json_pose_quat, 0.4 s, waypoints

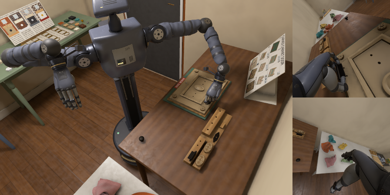R 401 -300 451, 0 0 -100, 100 0 0, 96, tips 15 -12 123, 21 106 124, 4 106 125, -13 107 122, -28 104 102. L 410 424 53, 0 0 -100, -50 86 0, 28, tips 17 -18 107, 17 -77 108, 7 -45 63, -10 -42 56, -22 -42 51. Base. Camera 1104 -182 1052, -66 18 -72, 38 92 -11
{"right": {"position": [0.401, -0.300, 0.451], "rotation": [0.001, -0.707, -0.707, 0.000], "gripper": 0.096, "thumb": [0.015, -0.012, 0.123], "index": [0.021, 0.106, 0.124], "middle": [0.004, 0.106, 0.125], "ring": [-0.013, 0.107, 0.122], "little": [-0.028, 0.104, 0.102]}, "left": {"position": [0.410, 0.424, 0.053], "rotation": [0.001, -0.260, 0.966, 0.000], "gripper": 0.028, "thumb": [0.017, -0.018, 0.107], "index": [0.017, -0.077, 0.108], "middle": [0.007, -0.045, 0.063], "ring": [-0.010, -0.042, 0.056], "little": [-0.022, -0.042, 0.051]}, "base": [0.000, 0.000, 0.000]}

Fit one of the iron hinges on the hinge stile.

{"right": {"position": [0.401, -0.300, 0.452]}, "left": {"position": [0.409, 0.424, 0.051], "gripper": 0.013, "thumb": [0.016, -0.028, 0.104], "index": [0.017, -0.067, 0.105], "middle": [0.007, -0.044, 0.063], "ring": [-0.010, -0.043, 0.056], "little": [-0.022, -0.042, 0.050]}}
